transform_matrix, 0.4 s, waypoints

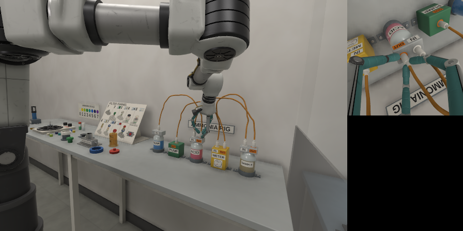R 688 -249 154, 36 33 -87, 56 68 48, 17, tips 0 -19 199, 9 11 195, -9 8 195. Base. Camera -36 -650 358, 77 62 -14, 63 -77 3
matrix: -0.749 0.556 0.361 0.688 0.660 0.677 0.326 -0.249 -0.063 0.482 -0.874 0.154; gripper: 0.017; thumb: 0.000 -0.019 0.199; index: 0.009 0.011 0.195; middle: -0.009 0.008 0.195
base: 0.000 0.000 0.000

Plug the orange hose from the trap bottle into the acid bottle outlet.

matrix: -0.749 0.559 0.356 0.665 0.660 0.679 0.323 -0.268 -0.061 0.477 -0.877 0.164; gripper: 0.039; thumb: 0.000 -0.031 0.199; index: 0.024 0.016 0.198; middle: -0.023 0.015 0.198
